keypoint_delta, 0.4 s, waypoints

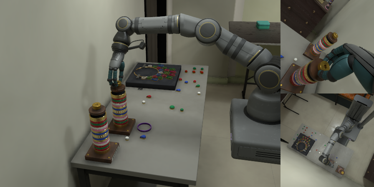R -106 495 1010, 0 100 0, -46 0 -89, 23, tips 13 23 104, 18 58 105, 3 58 105. Base. Camera 709, -2 48 88, 100 4 0

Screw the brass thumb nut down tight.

R500499500500501480499501518t500510498i500492498m500496499 B500500500
